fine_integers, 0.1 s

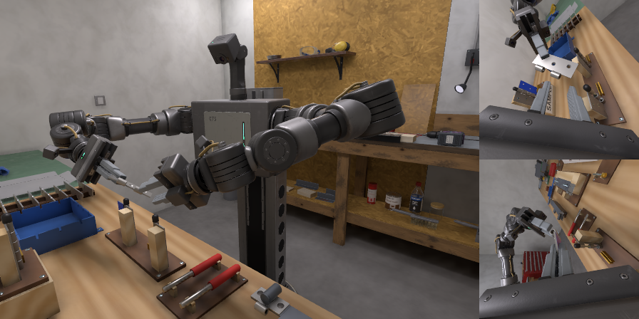R 607 42 214, -3 93 -36, 48 -30 -82, 2. L 599 149 195, 14 -92 -37, -55 23 -80, 32. Base. Camera 946 622 406, -79 -55 -25, -56 82 -3
60694,4185,21393,-18813,-5030,-3079,240,59937,14883,19471,8250,-22927,16246,3176,0,0,0

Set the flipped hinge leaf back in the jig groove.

62152,4237,22359,-17481,-1467,-1857,0,60482,14979,20870,4010,-22418,19781,3176,0,0,3
